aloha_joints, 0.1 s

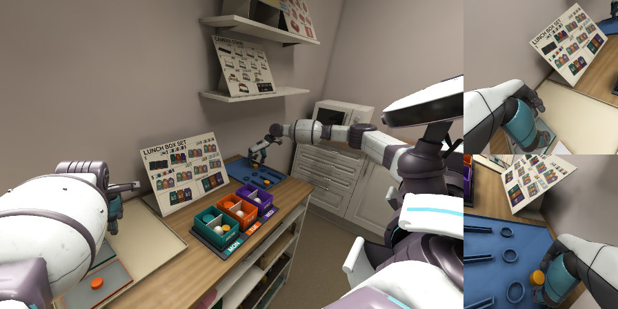R joints 115 60 -97 73 112 -50 -43, 848 -464 38, 2 -6 -100, 71 71 -3, 28, tips 21 25 153, 22 91 154, 9 54 93. L joints 136 72 -109 102 90 -49 7, 755 410 155, 0 0 -100, -92 39 0, 43, tips 22 -26 153, 34 -90 155, 9 -90 154. Torso joints 421. Base. Camera 178 552 628, 60 -69 -41, -73 -68 7
[2.365, 1.253, -1.902, 1.774, 1.570, -0.863, 0.129, 0.37, 0.022, -0.026, 0.153, 0.034, -0.090, 0.155, 0.009, -0.090, 0.154, 2.005, 1.048, -1.688, 1.269, 1.962, -0.869, -0.748, 0.23, 0.021, 0.025, 0.153, 0.022, 0.091, 0.154, 0.009, 0.054, 0.093, 0.421, 0.000, 0.000, 0.000]

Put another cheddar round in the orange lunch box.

[2.365, 1.254, -1.902, 1.774, 1.570, -0.862, 0.129, 0.37, 0.022, -0.026, 0.153, 0.034, -0.090, 0.154, 0.009, -0.090, 0.154, 1.997, 1.047, -1.686, 1.268, 1.960, -0.862, -0.751, 0.23, 0.021, 0.025, 0.153, 0.022, 0.091, 0.154, 0.009, 0.055, 0.093, 0.421, 0.000, 0.000, 0.000]
